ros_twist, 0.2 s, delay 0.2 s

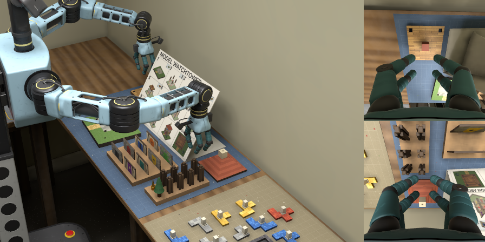R 548 -355 131, 0 0 -100, -12 99 0, 21, tips 19 -19 131, 19 19 131, -19 19 131, -19 -19 131. L 581 253 143, 0 0 -100, 13 -99 0, 34, tips 19 25 131, 19 -25 131, -19 -25 131, -19 25 131. Base. Camera -178 -1845 1305, 34 77 -54, 91 -41 0

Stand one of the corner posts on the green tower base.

right_twist: {linear: {x: 0.002, y: -0.003, z: -0.022}, angular: {x: 0.00, y: 0.00, z: 0.00}}
right_gripper: {position: 0.021}
right_thumb: {thumb_x: 0.000, thumb_y: 0.000, thumb_z: 0.000}
right_index: {index_x: 0.000, index_y: 0.000, index_z: 0.000}
right_middle: {middle_x: 0.000, middle_y: 0.000, middle_z: 0.000}
right_ring: {ring_x: 0.000, ring_y: 0.000, ring_z: 0.000}
left_twist: {linear: {x: 0.000, y: 0.000, z: 0.000}, angular: {x: 0.00, y: 0.00, z: 0.00}}
left_gripper: {position: 0.034}
left_thumb: {thumb_x: 0.000, thumb_y: 0.000, thumb_z: 0.000}
left_index: {index_x: 0.000, index_y: 0.000, index_z: 0.000}
left_middle: {middle_x: 0.000, middle_y: 0.000, middle_z: 0.000}
left_ring: {ring_x: 0.000, ring_y: 0.000, ring_z: 0.000}
cmd_vel: {linear: {x: 0.000, y: 0.000}, angular: {z: 0.00}}
